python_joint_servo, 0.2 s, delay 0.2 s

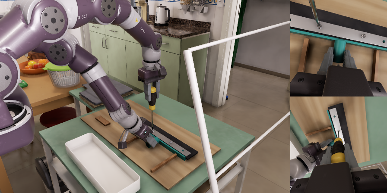R joints -11 60 13 54 0 51 -74, 596 -89 200, 3 1 -100, 99 -10 3, 29. L joints -41 80 19 51 87 -18 -50, 542 -140 31, 56 -8 -82, -2 -100 9, 28. Torso joints 824. Base. Camera 21 -712 616, 59 68 -44, 75 -66 -1
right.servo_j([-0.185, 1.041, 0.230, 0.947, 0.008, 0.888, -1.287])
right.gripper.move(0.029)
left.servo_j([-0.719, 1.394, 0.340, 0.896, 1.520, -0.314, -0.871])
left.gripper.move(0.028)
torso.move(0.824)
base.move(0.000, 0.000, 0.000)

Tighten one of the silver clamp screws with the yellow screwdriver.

right.servo_j([-0.185, 1.050, 0.230, 0.938, 0.005, 0.889, -1.902])
right.gripper.move(0.019)
left.servo_j([-0.719, 1.395, 0.336, 0.899, 1.525, -0.314, -0.877])
left.gripper.move(0.021)
